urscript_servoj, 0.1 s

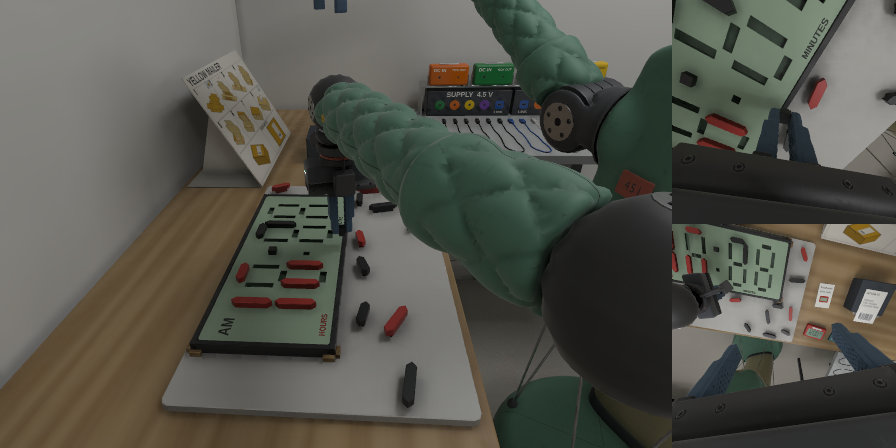R joints -4 126 31 110 -47 98 -146, 556 -419 408, 0 0 -100, 0 -100 0, 110. L joints 101 9 -91 103 101 -88 -4, 616 -211 74, -1 0 -100, -99 13 1, 13. Torso joints 464. Camera 832 403 450, -28 -82 -50, -94 33 -3
servoj([-0.0690, 2.2012, 0.5476, 1.9113, -0.8260, 1.7115, -2.5419]) # right
rq_move(0) # right
servoj([1.7615, 0.1625, -1.5899, 1.7932, 1.7583, -1.5408, -0.0785]) # left
rq_move(225) # left
set_torso([0.464])

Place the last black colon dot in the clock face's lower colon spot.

servoj([-0.0678, 2.2007, 0.5476, 1.9119, -0.8259, 1.7119, -2.5415]) # right
servoj([1.7427, 0.1595, -1.5828, 1.7177, 1.7358, -1.5583, -0.2914]) # left
rq_move(255) # left
